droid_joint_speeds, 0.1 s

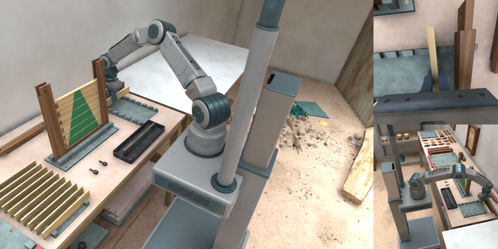R joints 29 59 24 76 -27 50 -87, 660 -164 48, 0 0 -100, 100 -1 0, 11. Torso joints 536. Base. Camera -167 770 827, 30 -74 -60, -89 -45 10

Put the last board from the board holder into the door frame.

[0.07, -0.40, 0.11, 0.05, 0.14, 0.34, -0.07, 1.00, -0.001, 0.000, 0.000, 0.00]
